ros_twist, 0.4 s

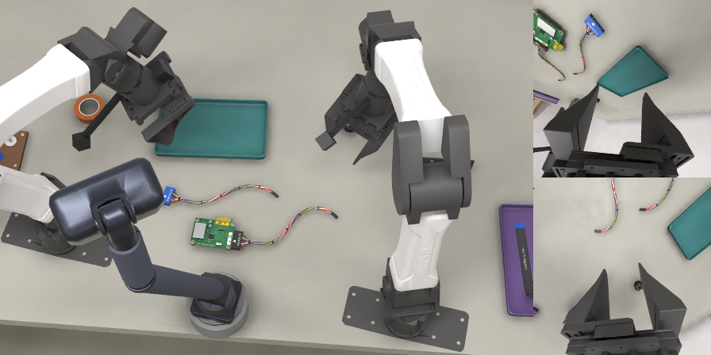R 284 -141 107, -10 20 -97, 33 93 16, 52. L 252 171 115, 24 -39 -89, 76 65 -8, 72. Camera -443 -225 1396, 44 13 -89, 25 -97 -2

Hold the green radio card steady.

right_twist: {linear: {x: -0.139, y: 0.196, z: -0.042}, angular: {x: 0.12, y: 0.38, z: -0.42}}
right_gripper: {position: 0.052}
left_twist: {linear: {x: -0.184, y: -0.153, z: -0.038}, angular: {x: -0.42, y: -0.37, z: -1.05}}
left_gripper: {position: 0.072}
